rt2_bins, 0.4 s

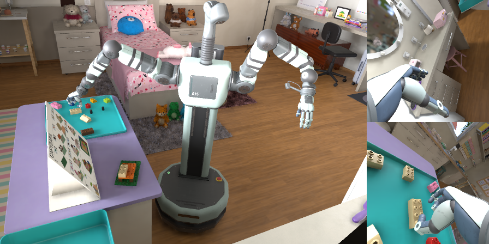R 85 -748 827, 0 -4 -100, -20 -98 4, 21, tips 14 16 90, 14 62 91, 6 37 62, -8 34 55. L 324 458 1041, 0 0 -100, -100 0 0, 81, tips 13 10 103, 18 -89 104, 3 -90 105, -11 -90 102. Base. Camera 1481 18 1688, -84 -7 -53, -12 99 6

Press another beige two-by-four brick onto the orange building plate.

0 128 129 128 128 128 128 189 128 128 128 128 128 128 128 128 128 128 128 128 128 128 128 128 128 128 0 128 128 128 128 128 128 128 128 128 128 128 128 128 128 128
